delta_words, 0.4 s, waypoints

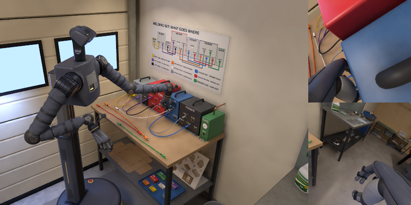R -261 954 1275, 18 98 7, 73 -9 -68, 23, tips 15 28 124, 24 66 126, 6 66 125, -10 41 66, -22 39 60. L 159 998 1913, 35 90 -24, 62 -42 -66, 24, tips 15 -27 125, 24 -66 126, 6 -66 125, -10 -41 61, -22 -39 56. Base. Camera 1938, 1 44 90, 100 -3 0

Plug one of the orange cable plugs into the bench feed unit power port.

R right 0 open 1t500500500i500500500m500500500r500500499l500500500 L left 4 up 6 away 1 close 1t500500500i500500500m500500500r500500503l501500503 B500500500
